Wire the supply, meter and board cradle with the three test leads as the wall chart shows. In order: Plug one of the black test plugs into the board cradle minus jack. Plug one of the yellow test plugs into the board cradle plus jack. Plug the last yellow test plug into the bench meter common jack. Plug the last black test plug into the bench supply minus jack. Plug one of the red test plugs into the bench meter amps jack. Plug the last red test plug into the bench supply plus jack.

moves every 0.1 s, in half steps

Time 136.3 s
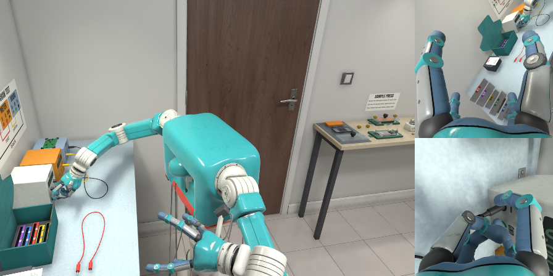C527 R357718522449582475427474564000t500519594i528500621m500528621r519500570e401679605 L487627380412515545543486589126t500573623i573500623m500427623r427500623e555681387

hold
Rm500499502
Ri499500501m500499501
hold
E502501
E519502
E548505
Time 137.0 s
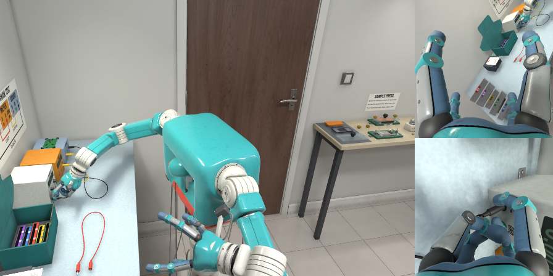C527 R357718522449582475427474564000t500519595i527500623m500527623r519500570e401679605 L487627380412515545543486589126t500573623i573500623m500427623r427500623e555681387

E582508
E607511
E615512
E603510
E574507
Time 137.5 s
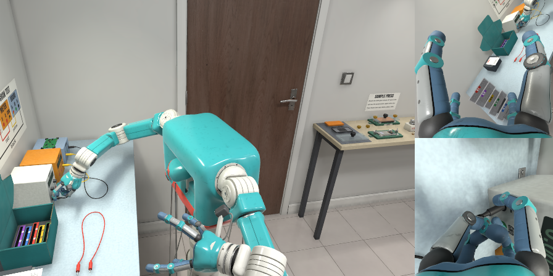C527 R357718522449582475427474564000t500519594i526500623m500526623r519500571e401679605 L487627380412515545543486589126t500573623i573500623m500427623r427500623e555681387

hold
hold
hold
hold
hold
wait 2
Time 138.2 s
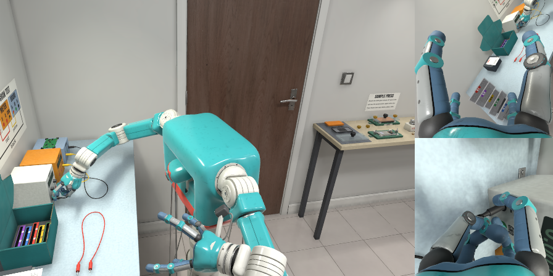C527 R357718522449582475427474564000t500519594i526500623m500526623r519500571e401679605 L487627380412515545543486589126t500573623i573500623m500427623r427500623e555681387

R511480506
R523462511500498500500
R532444514502496500500
R537438507504490499500
R538454475511476493500
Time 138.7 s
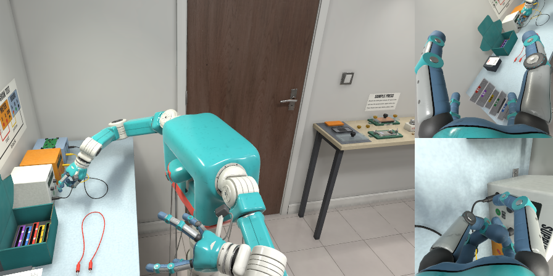C527 R364706524451583474423473558000t500519594i526500623m500526623r519500571e400675608 L487627380412515545543486589126t500573623i573500623m500427623r427500623e555681387

R540478443518462488500e474476450
R548494426522454489500e474482436
R554500426521452491500e479488429
R562502428519452492500e483490427
R566502428517452496500e489494428
